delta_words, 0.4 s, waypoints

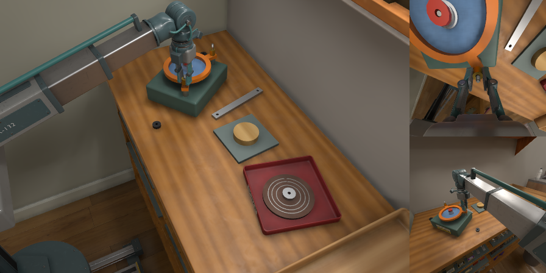R -74 769 943, 0 100 0, 88 0 -47, 19. Base. Camera 916, -1 75 66, 100 1 0

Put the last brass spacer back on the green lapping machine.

R down 10 close 19 B500500500
